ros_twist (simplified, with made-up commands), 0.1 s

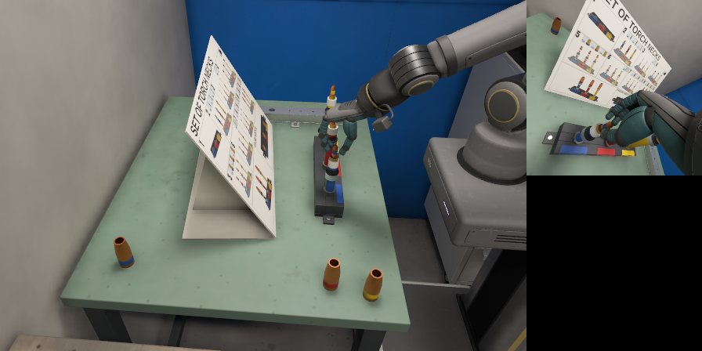R 421 91 159, 0 -1 -100, 88 -48 1, 16, tips 13 25 105, 20 53 106, 5 53 105. Base. Camera 506 747 627, 7 -76 -64, -100 -9 0

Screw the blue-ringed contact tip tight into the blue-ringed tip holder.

twist: {linear: {x: -0.004, y: -0.008, z: 0.000}, angular: {x: 0.00, y: 0.00, z: 1.37}}
gripper: {position: 0.016}
thumb: {thumb_x: 0.000, thumb_y: 0.000, thumb_z: 0.000}
index: {index_x: 0.000, index_y: 0.000, index_z: 0.000}
middle: {middle_x: 0.000, middle_y: 0.000, middle_z: 0.000}
cmd_vel: {linear: {x: 0.000, y: 0.000}, angular: {z: 0.00}}
